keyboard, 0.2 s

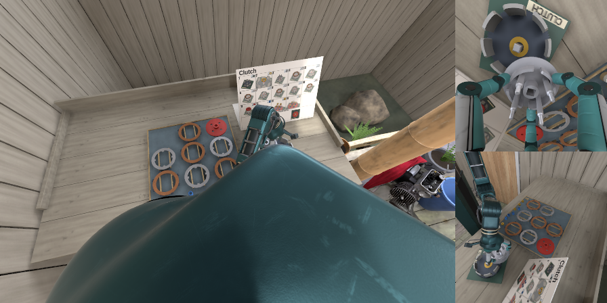R 176 678 396, 0 100 0, -86 0 -51, 80, tips 0 -48 152, 42 24 152, -42 24 152. Base. Head -53 63. Camera 776, 0 89 46, 100 0 0

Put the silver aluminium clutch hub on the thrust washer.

> d42 s6 e5 x15
